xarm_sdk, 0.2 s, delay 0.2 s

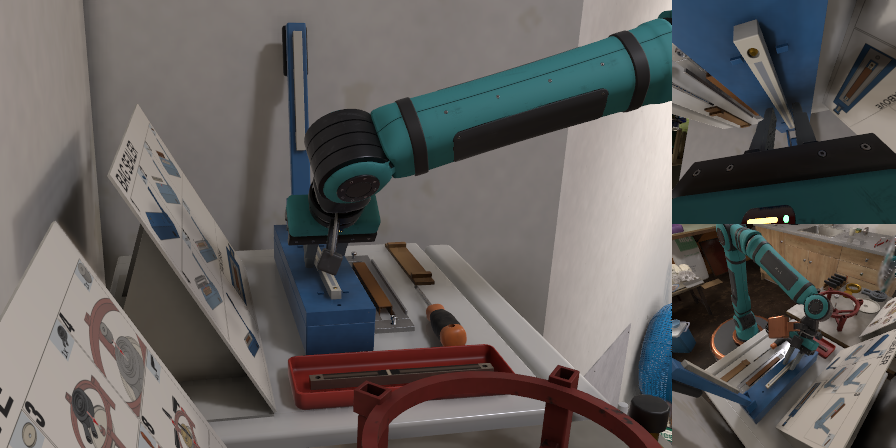R 668 -309 81, -10 -63 -77, 99 -15 0, 24. Camera 975 570 429, -33 -89 -31, -94 34 2
arm.set_servo_cartesian([667.6, -309.2, 81.4, -180.0, 39.9, 81.3])
arm.set_gripper_position(186)

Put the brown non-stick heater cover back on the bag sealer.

arm.set_servo_cartesian([634.0, -305.0, 110.6, -180.1, 37.7, 81.3])
